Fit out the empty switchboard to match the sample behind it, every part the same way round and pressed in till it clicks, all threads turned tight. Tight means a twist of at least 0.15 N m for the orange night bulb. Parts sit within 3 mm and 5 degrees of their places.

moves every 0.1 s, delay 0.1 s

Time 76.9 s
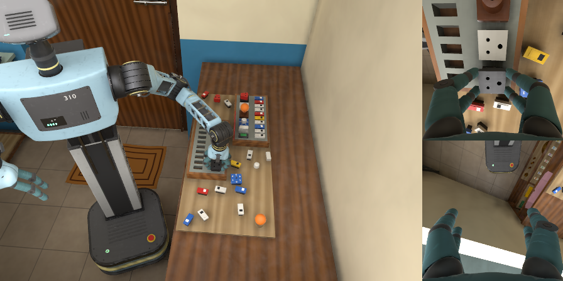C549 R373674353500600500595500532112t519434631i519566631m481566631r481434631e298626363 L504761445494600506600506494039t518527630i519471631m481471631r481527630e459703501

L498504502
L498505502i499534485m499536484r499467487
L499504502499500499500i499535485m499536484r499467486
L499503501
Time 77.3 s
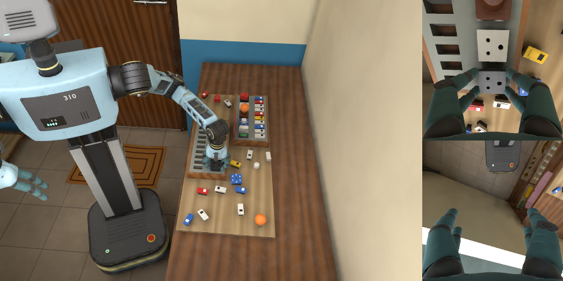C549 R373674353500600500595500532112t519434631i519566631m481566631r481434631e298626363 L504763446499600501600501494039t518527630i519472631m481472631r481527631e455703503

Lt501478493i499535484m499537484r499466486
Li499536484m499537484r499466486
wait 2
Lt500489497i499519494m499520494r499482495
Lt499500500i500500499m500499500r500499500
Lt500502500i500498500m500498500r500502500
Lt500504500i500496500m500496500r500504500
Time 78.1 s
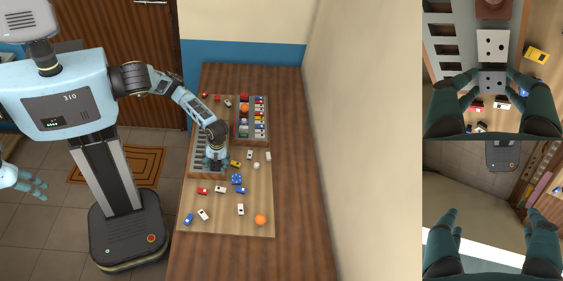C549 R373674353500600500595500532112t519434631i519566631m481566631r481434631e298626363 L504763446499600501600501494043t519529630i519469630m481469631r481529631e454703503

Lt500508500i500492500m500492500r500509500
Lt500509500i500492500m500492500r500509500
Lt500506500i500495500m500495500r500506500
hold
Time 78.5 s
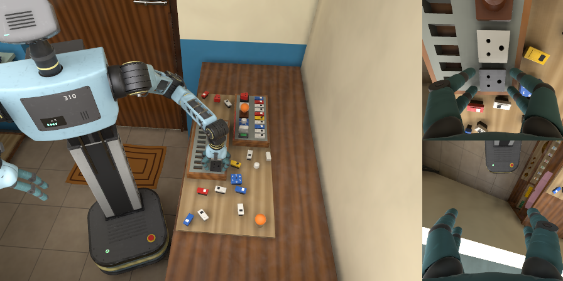C549 R373674353500600500595500532112t519434631i519566631m481566631r481434631e298626363 L504763446499600501600501494058t519537630i519463631m481463631r481536631e454703503

L499497500
L499489500499500499500
L499486500t500488501i500512501m500512500r500488501
hold
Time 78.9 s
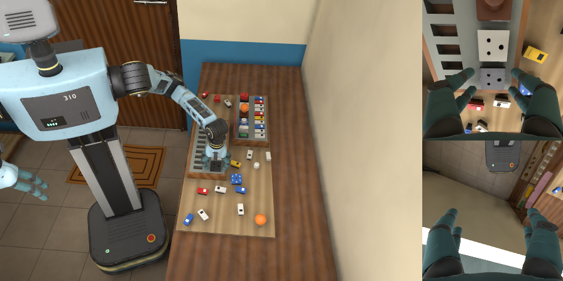C549 R373674353500600500595500532112t519434631i519566631m481566631r481434631e298626363 L503760446500600500600500494056t519536631i519464631m481464631r481536631e454702504

L499496501t500488500i500512500m500512500r500488500
Lt500492500i500509500m500509500r500492500
L500502500t500490497i500514496m500514496r500485496
L500503500t500496500i500505500m500505500r500495500
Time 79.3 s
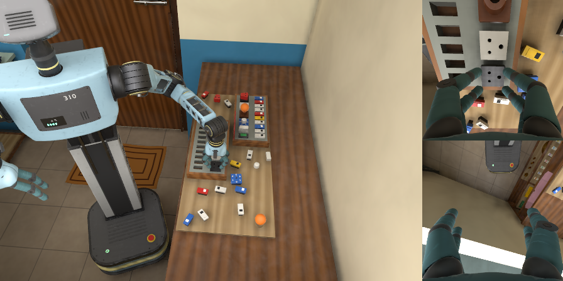C549 R373674353500600500595500532112t519434631i519566631m481566631r481434631e298626363 L503759446500600500600500494027t519522631i519478631m481478631r481522631e454702504

L500507500t500493498i500511497m500511497r500488497
L499513500t500483493i500526488m500526488r500475488
L499516501t500496499i500506498m500506498r500493498
L499516501t500505503i500492503m500492503r500509503
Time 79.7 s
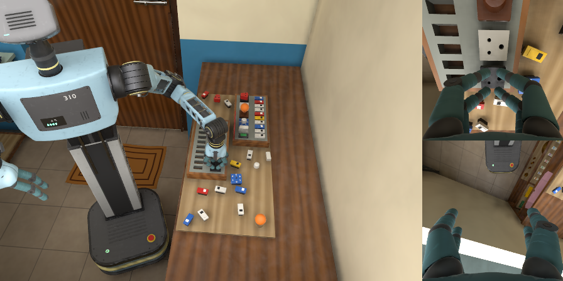C549 R373674353500600500595500532112t519434631i519566631m481566631r481434631e298626363 L503762446500600500600500494000t519509626i519496625m481494626r481506626e454703504

L500512501r500513505
Lt500511505i500488505m500487505r500513505
L501511501500500501500t499512505i500488505m500487505r500513505
Lt499514505i500487505m500485505r500514505
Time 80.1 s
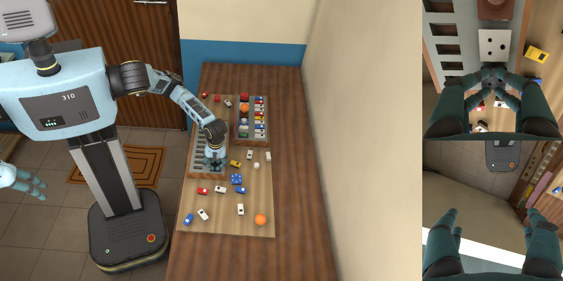C549 R372674353500600500595500532112t519434631i519566631m481566631r481434631e298626363 L503762446501600500600499494005t519511628i519489628m481489628r481511628e454703504

L501512501t499515505i500485505m500484505r500515505
Lt500516505i500485505m500483505r500516505
Lt500517504i500484504m500483505r500517504
L501507501t500522503i500478503m500478504r500522503
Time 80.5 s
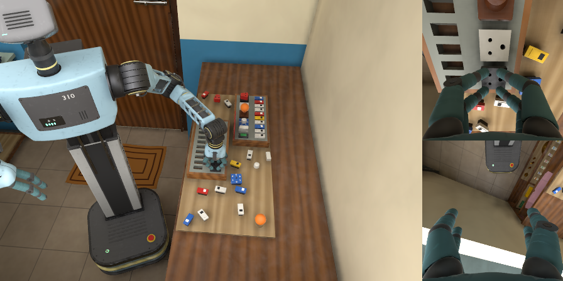C549 R372674353500600500595500532112t519434631i519566631m481566631r481434631e298626363 L503762446501600500600499494012t518514630i519486630m481485630r481514630e454703504

L501496501t500523503i500477503m500477504r500523503
L507488504t500522501i500476502m500474502r500523501
L517481508500502501500t500505500i500496500m500491500r500511500
L529480516500504500500t500492499i500507499m500506498r500496499
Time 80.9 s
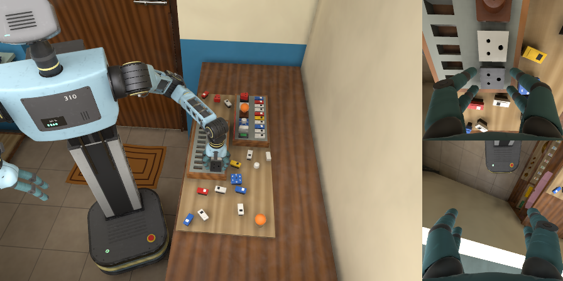C549 R374674353500600500595500532112t519434631i519566631m481566631r481434631e298626363 L504760446500600500600500494058t518538633i519464633m481463633r481537632e454702504

L542486524500506500500t500488499i500510499m500511498r500489499
L554492531500507500500i500508499m500509499r500489499
L561497534500507500500m500505499
L564500536500507499500
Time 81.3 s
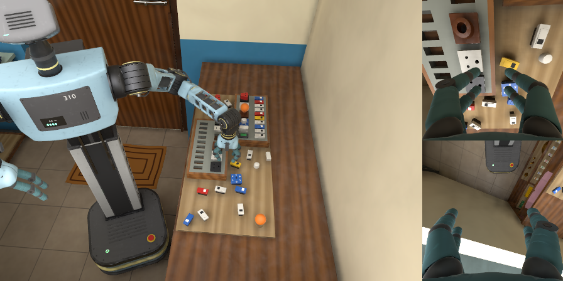C549 R373674353500600500595500532112t519434631i519566631m481566631r481434631e298626363 L517756454499600500599501488038t518527632i519473632m481472631r481529631e459699504

L563504536500507499500
L556508532500507499500
L543514525
L529514517500503498500
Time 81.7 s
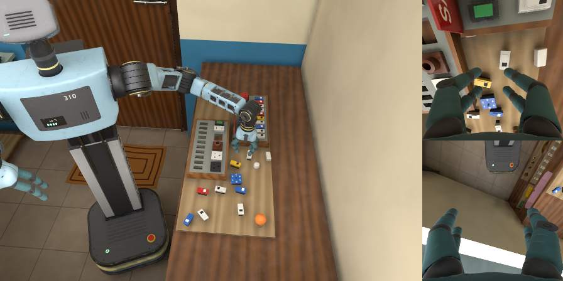C549 R373674353500600500595500532112t519434631i519566631m481566631r481434631e298626363 L538758466498600500598502480037t518527631i519474631m481473631r481527631e471695501

hold
L506506505
hold
hold
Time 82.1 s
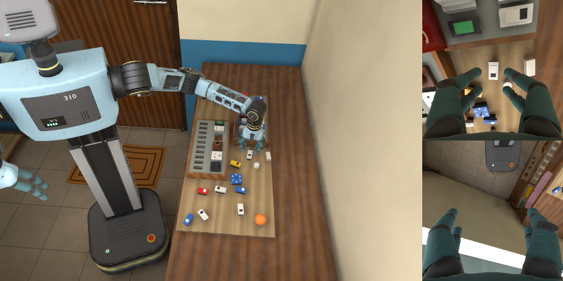C549 R373674353500600500595500532112t519434631i519566631m481566631r481434631e298626363 L542760468500600500598500478037t518527631i519474631m481474631r481527631e473694500

hold
hold
hold
L499517500
L500532500e501510490
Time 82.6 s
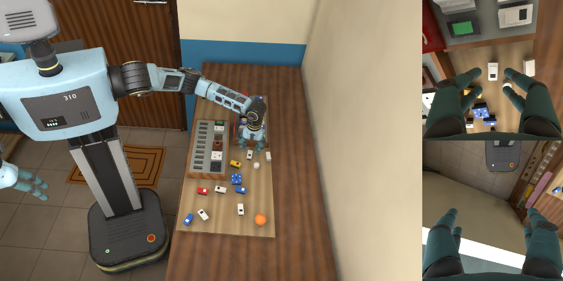C549 R373674353500600500595500532112t519434631i519566631m481566631r481434631e298626363 L542760468500600500598500478037t518527631i519474631m481474631r481527631e473694500

L500534500e501511489
L500527500e500509491
L500515500
Lt500493500i500507500m500506500r500494500
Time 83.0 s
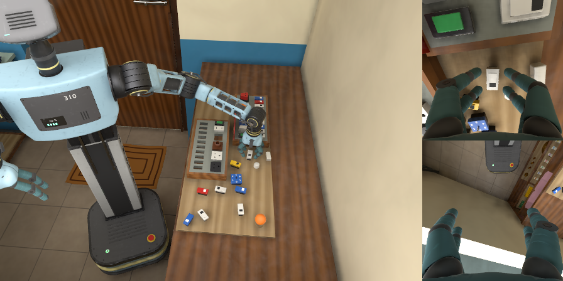C549 R374674353500600500595500532112t519434631i519566631m481566631r481434631e298626363 L542770468500600500598500479037t518527631i519474631m481474631r481527631e473697497

Lt500487500i500512500m500512500r500488500
Lr500488500
Lt500491497i500514495m500513496r500486496
Lt500482491i500529485m500527487r500473486
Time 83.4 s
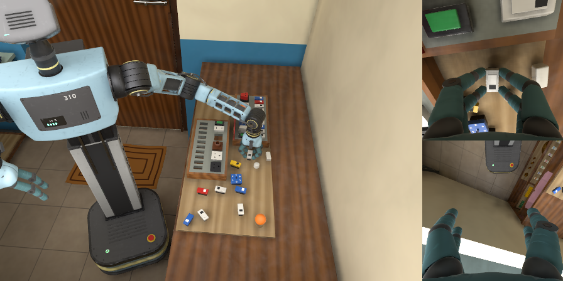C549 R373674353500600500595500532112t519434631i519566631m481566631r481434631e298626363 L542771468500600500598500478019t518517632i519482632m481482631r481517631e473698496

Lt500476487i500537477m500535479r500465479
L499500501t500476487m500535479r500466479
Lt500473485i500541472m500539474r500462474
Lt500472484i500542470m500541472r500460472
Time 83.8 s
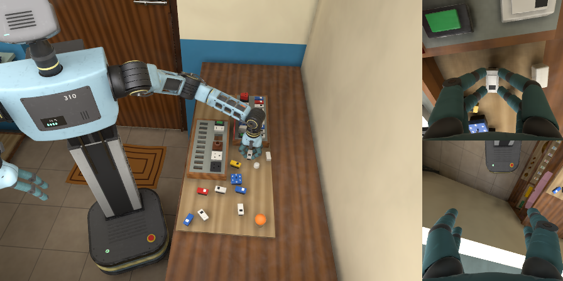C549 R373674353500600500595500532112t519434631i519566631m481566631r481434631e298626363 L542771468500600500598500478015t518515630i519484631m481484630r481515630e473698496

L499498500t500471483i500544467m500542469r500459470
L499486500500501500500
L498469501
L496449503500503500500
L491435507500506501500
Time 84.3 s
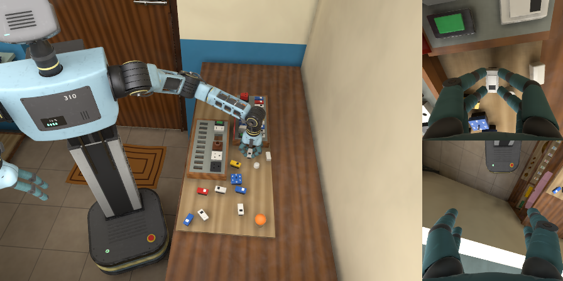C549 R374674353500600500595500532112t519434631i519566631m481566631r481434631e298626363 L542765468500600500598500478015t518515630i519484631m481484630r481515630e472695499

L482431515500514502500e487482524
L471436524500522503500
L458455535500533504500e464493528
L447474544500541505500e452498527
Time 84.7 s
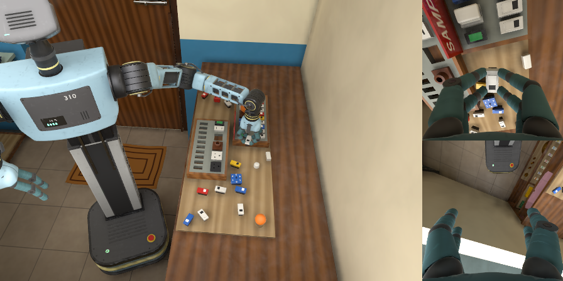C549 R374674353500600500595500532112t519434631i519566631m481566631r481434631e298626363 L537746472500600500594500467015t518515630i519484631m481484630r481515630e469691505

L441489551500547506500e443503523
L439496555501550506500e438503519
L438500556502551506500e436499517
L438501556502551506500e434498512
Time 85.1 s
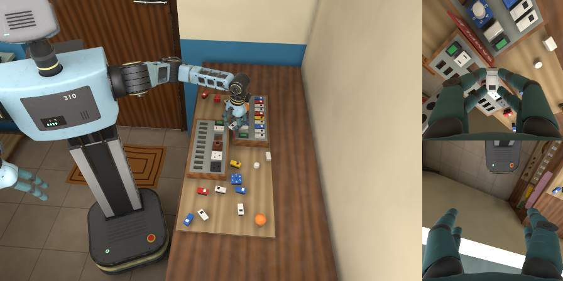C549 R373674353500600500595500532112t519434631i519566631m481566631r481434631e298626362 L518740488495600502564505423015t518515630i519484631m481484630r481515630e447691514

L436503554503550506500e431501504
L437509550503547505500e429506494
L444528540503540504500e436512485
L455546529503531503500e449518479
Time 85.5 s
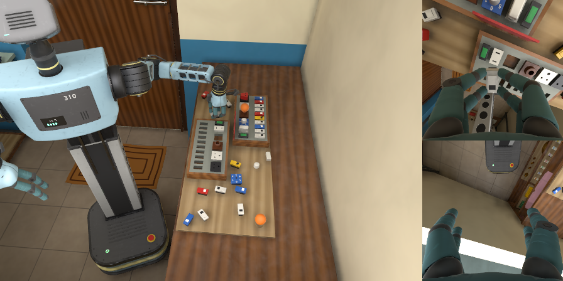C549 R373674353500600500595500532112t519434631i519566631m481566631r481434631e298626363 L501740503493599507522509403015t518515630i519484631m481484630r481515630e430691515

L471553517502520503500e467518480
L484547509e483515485
L493532503501505501500
hold
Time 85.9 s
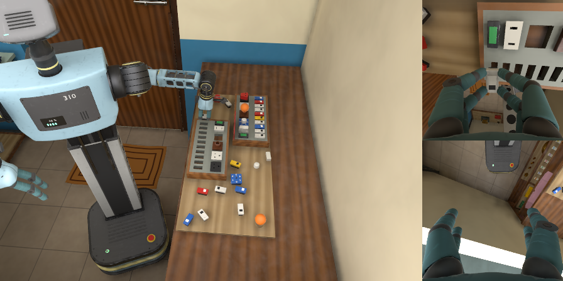C549 R373674353500600500595500532112t519434631i519566631m481566631r481434631e298626363 L489755510492599511494511401015t518515630i519484631m481484630r481515630e417697508

L498508500
hold
hold
hold
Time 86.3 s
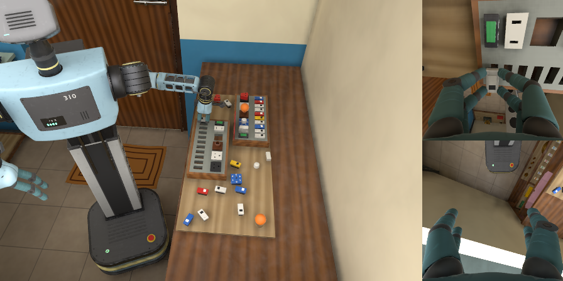C549 R373674353500600500595500532112t519434631i519566631m481566631r481434631e298626363 L489758510492599512493512401015t518515630i519484631m481484630r481515630e417698508

hold
hold
L500501500
hold
Lt500472484i500544466m500542468
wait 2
L500504500
L500508500
L500509500
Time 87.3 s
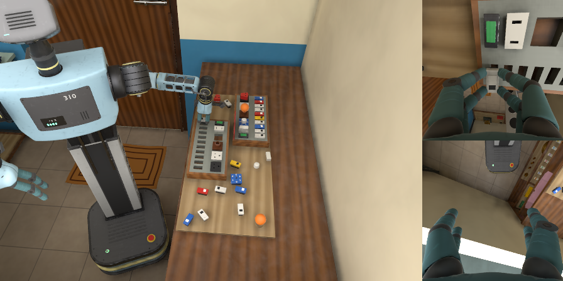C549 R373674353500600500595500532112t519434631i519566631m481566631r481434631e298626363 L489759510492599512493512401015t518515630i519484631m481484630r481515630e417698507

L500508500
L501506498
L502504497499500499500
L502503498497499498500
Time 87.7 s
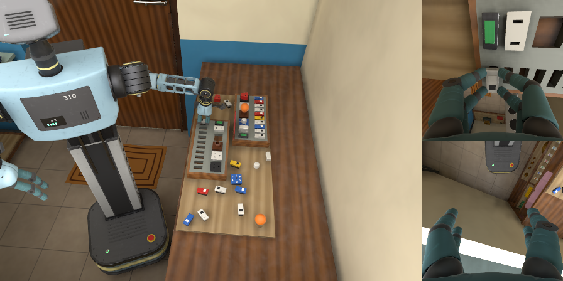C549 R373674353500600500595500532112t519434631i519566631m481566631r481434631e298626363 L489761510493599512493511401015t518515630i519484631m481484630r481515630e418698507

L501503500494499496500
L499503502492500495500
L499504503491500495500
L499505502493500496500
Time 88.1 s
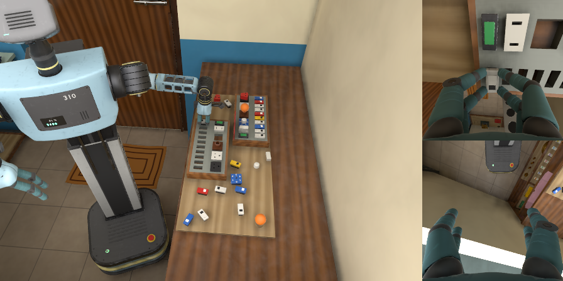C549 R373674353500600500595500532112t519434631i519566631m481566631r481434631e298626363 L489762510497600505494505400015t518515630i519484631m481484630r481515630e415698506

L499505502
L499505501i500544465m500543467
hold
L500502500
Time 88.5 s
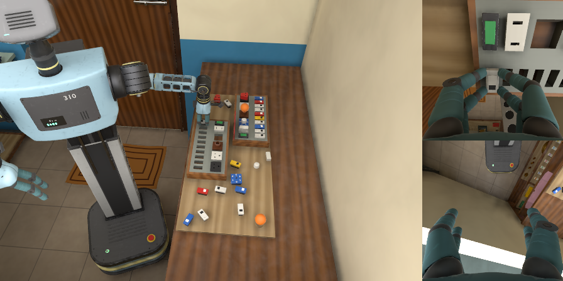C549 R373674353500600500595500532112t519434631i519566631m481566631r481434631e298626363 L489763510499600502494501400015t518515630i519484631m481484630r481515630e414698506

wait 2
Lt500485493i500526486m500525487r500476488
Lt500499500i500499500m500499500r500499500
Lt500502500i500498500m500498500r500502500
Lt500504500i500496500m500496500r500504500
Lt500508500i500493500m500494500r500508500
Lt500508500i500493500m500493500r500509500
